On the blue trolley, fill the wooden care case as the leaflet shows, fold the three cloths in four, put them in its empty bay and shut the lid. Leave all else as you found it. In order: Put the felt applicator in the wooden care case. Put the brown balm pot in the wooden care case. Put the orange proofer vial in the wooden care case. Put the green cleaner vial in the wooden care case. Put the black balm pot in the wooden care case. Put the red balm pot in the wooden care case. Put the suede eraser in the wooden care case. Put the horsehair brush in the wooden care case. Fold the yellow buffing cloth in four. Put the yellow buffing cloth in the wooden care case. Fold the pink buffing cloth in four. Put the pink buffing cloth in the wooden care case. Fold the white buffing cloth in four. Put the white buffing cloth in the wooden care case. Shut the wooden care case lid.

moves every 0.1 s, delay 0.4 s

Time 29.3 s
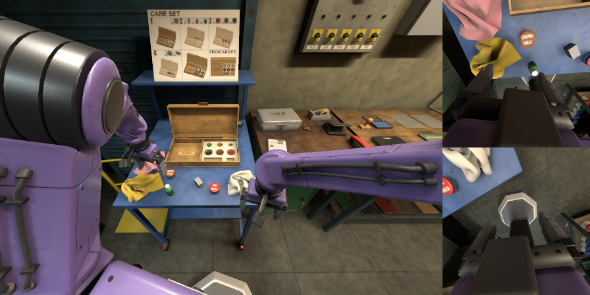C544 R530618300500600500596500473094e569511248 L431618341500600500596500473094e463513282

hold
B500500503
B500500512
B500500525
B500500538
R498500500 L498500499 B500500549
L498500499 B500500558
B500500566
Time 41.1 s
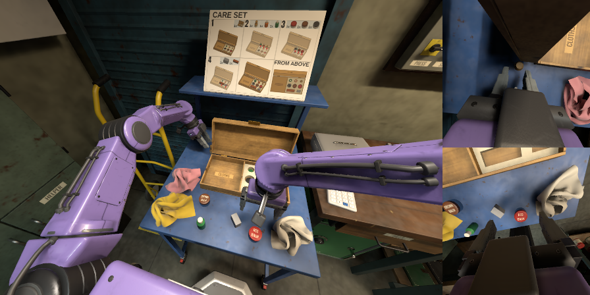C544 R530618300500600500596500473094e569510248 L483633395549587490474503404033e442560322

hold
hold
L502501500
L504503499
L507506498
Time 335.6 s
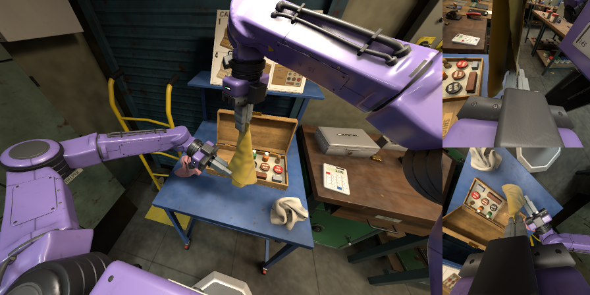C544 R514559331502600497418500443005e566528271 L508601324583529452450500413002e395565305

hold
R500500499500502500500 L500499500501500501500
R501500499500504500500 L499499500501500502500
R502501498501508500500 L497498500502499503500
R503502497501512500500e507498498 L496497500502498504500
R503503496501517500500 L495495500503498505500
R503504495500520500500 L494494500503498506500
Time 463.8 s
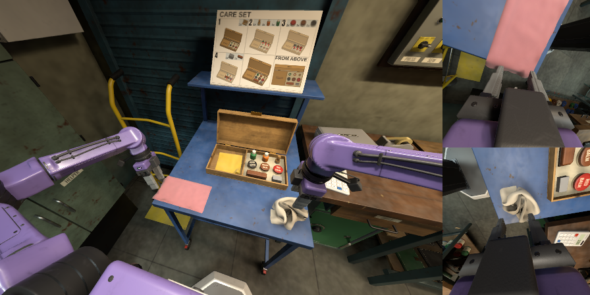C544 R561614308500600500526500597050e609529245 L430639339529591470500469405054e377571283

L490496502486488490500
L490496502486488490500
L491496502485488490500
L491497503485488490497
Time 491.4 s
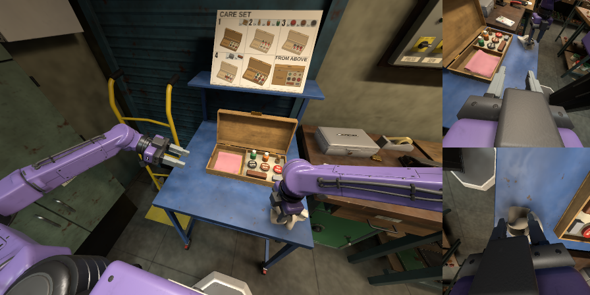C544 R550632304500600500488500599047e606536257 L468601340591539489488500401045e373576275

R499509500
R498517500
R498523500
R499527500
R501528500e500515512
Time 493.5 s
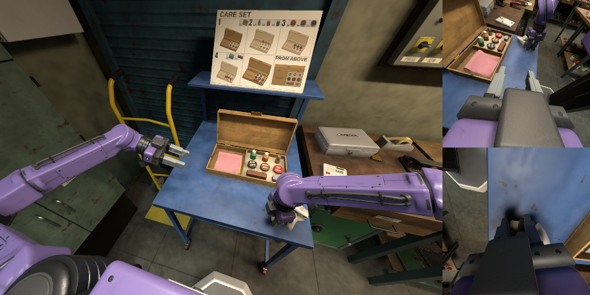C544 R549647305500600500488500599034e605543265 L468601340591539489488500401045e373576275

R500502500500500500495
hold
R501501500500500500494
hold
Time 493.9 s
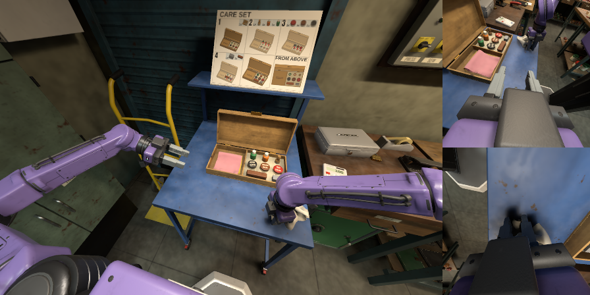C544 R549647304500600500488500599023e604543265 L468601340591539489488500401045e373576275

R501501500500500500495
hold
R500501499500500500495
hold
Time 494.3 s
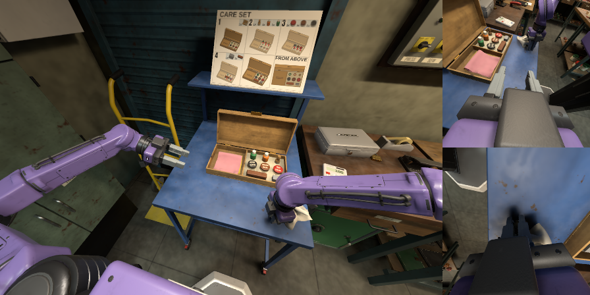C544 R549647305500600500488500599013e604543265 L468601340591539489488500401045e373576275

hold
R500501500
hold
hold
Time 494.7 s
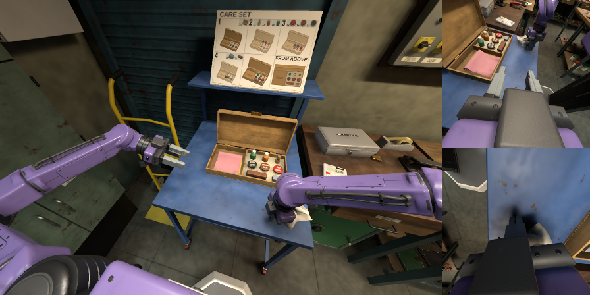C544 R549647304501600501488499599003e604543265 L468601340591539489488500401045e373576275

R501495500
R503488501
R505476502
R506468502
R506463502e509488481
R507461503
R507460503499500500500
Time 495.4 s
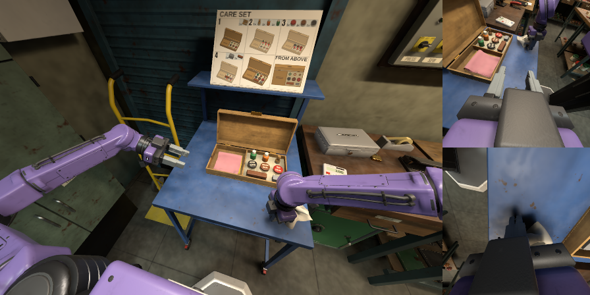C544 R550644305500600500488500599003e605541262 L468601340591539489488500401045e373576275

R507461503
R506461504
R505461504
R504460505500501500500e501490486
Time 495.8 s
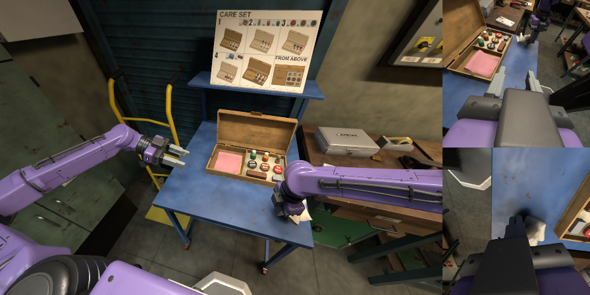C544 R552631306500600501488499599003e608537256 L468601340591539489488500401045e373576275

R502460505500502500500
R501461506
R501461506500502500500
R500461506500502500500
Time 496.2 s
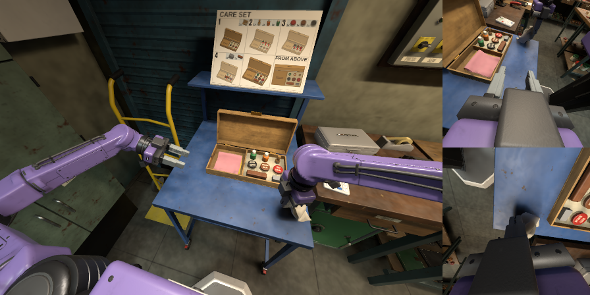C544 R554618307500600500488500599003e608532250 L468601340591539489488500401045e373576275

R500460506500502500500
R500461506500502500500
R500461506500502500500e493490494
R499461506500502500500e491491496
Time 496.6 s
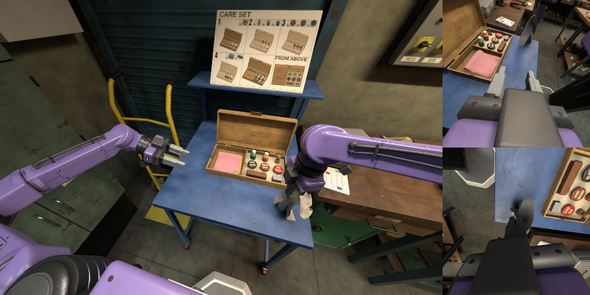C544 R555604309500600500491500600003e607528247 L468601340591539489488500401045e373576275

R498462506500503500500e489490498
R495463508500503499500e485488500
R490465509500504499500
R485467510500505498500
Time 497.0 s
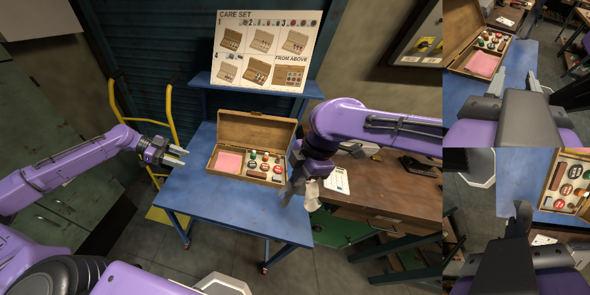C544 R554591311500600500493500600003e604525244 L468601340591539489488500401045e373576275

R481468511500505498500
R479469512500506498500
R478469512500506498500
R477470512500506498500
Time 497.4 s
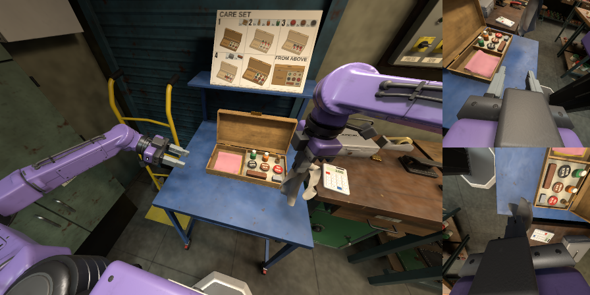C544 R552579314501600500497500600003e599520245 L468601340591539489488500401045e373576275

R477472512500505498500
R475475513500505498500
R473478513500505498500
R470483514500505497500
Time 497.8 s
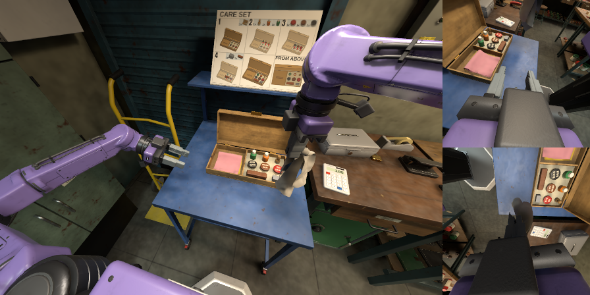C544 R545568318504600500504500600003e588516248 L468601340591539489488500401045e373576275

R467487514500505497500
R465489514500505497500e462505519
R466490514500505498500
R471492512500504498500
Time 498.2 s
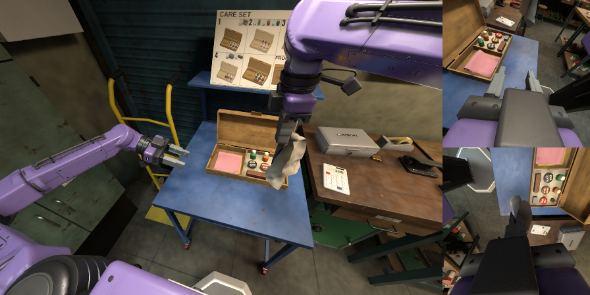C544 R536560323506600499510500599003e576514252 L468601340591539489488500401045e373576275

R478494509500503498500
R487497505500502499500
hold
hold
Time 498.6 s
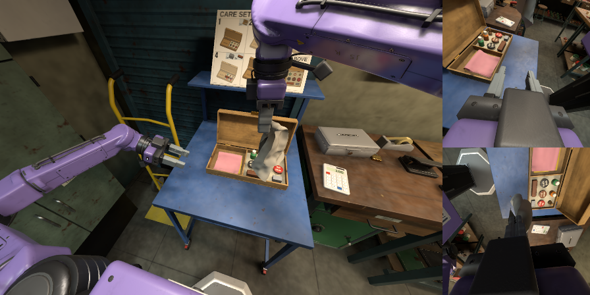C544 R524556327509600498516500599003e563515258 L468601340591539489488500401045e373576275

hold
hold
hold
hold
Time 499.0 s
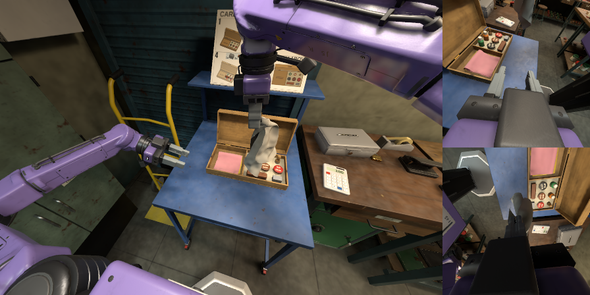C544 R521556329510599498517500598003e559517260 L468601340591539489488500401045e373576275

hold
hold
hold
hold
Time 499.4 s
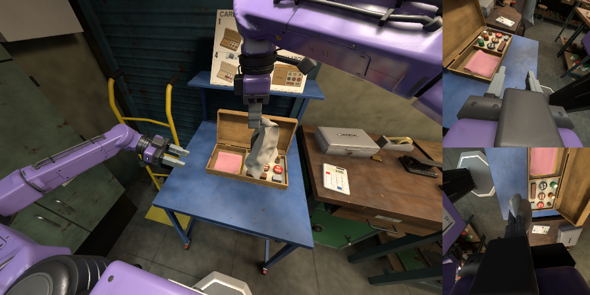C544 R521556329510599498517500598003e559517260 L468601340591539489488500401045e373576275

hold
hold
hold
hold
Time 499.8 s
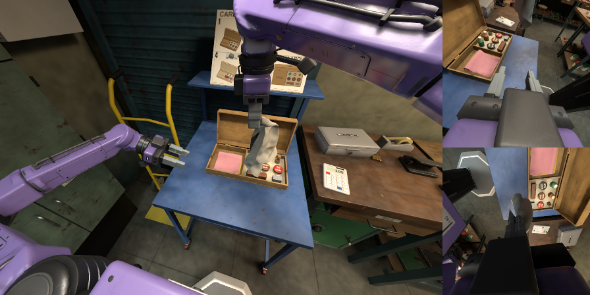C544 R521556329510599498517500598003e559517260 L468601340591539489488500401045e373576275

hold
hold
hold
hold
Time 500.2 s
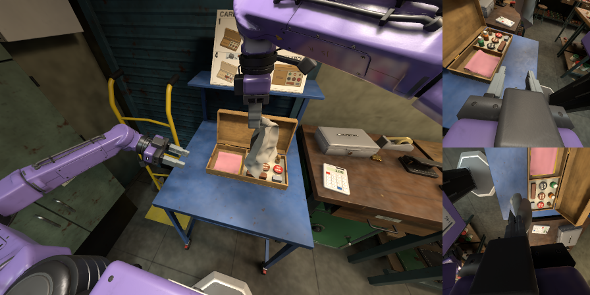C544 R521556329510599498517500598003e559517260 L468601340591539489488500401045e373576275

hold
hold
hold
hold
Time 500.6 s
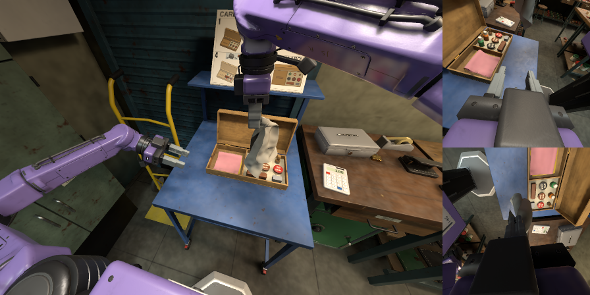C544 R521556329510599498517500598003e559517260 L468601340591539489488500401045e373576275

hold
L506498499500501499503
L513497498500502497505
L522494498499503495500
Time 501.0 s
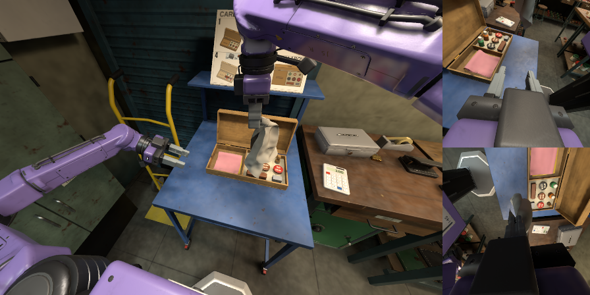C544 R521556329510599498517500598003e559517260 L468601340591539489488500401045e373576275

R500500500 L529492498498504493500
L533491497498504492500
L535491497498504492505
L535490497498505492500
L535490497498505492503
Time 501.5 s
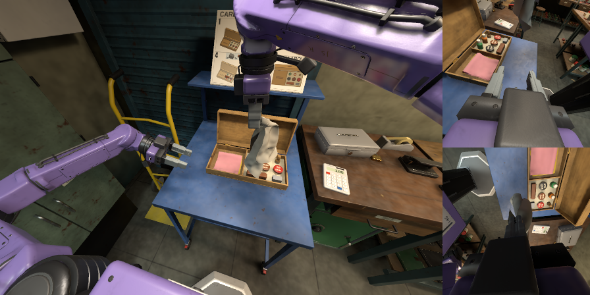C544 R521556329510599498517500598003e559517260 L472600339592536486485500401050e375576279

L534490497499505491500e513501524
L534490497499504491500e514503523
L534490497498504491500e515504523
L534489497498504492504e516503524
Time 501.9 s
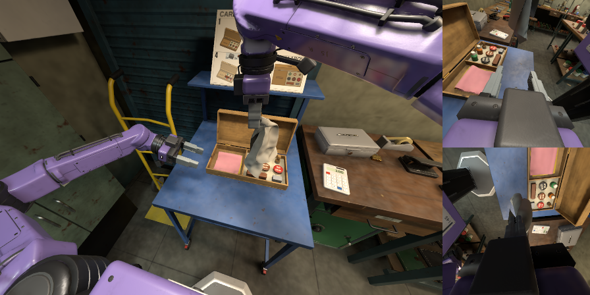C544 R521556329510599498517500598003e559517260 L484597338594527480480499402058e379575287

L529491497498504493500
L522493498499503495500
L513496498
L506498499500501498500
